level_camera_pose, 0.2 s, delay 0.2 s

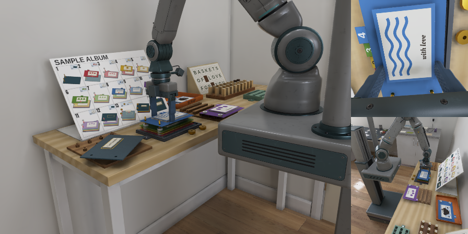R -56 282 951, 0 100 -1, 73 -1 -69, 79. Base. Camera 338, -1 29 96, 100 4 0
R486571488500600499573499431079 B500500500

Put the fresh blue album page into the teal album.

R486573488500600499573499431069
